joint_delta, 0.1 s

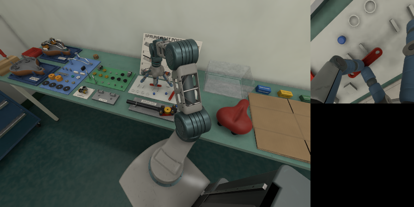R joints 78 -57 33 88 0 59 31, 504 -319 836, 0 0 -100, 62 -78 0, 0, tips 0 -8 156, 107 0 151, 0 10 157, -110 0 150. Torso joints 499. Camera -2 115 1464, 47 -39 -79, -64 -77 0

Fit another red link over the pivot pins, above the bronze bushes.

R540449410587500503482500t500510494i499500501m500483490r501500501
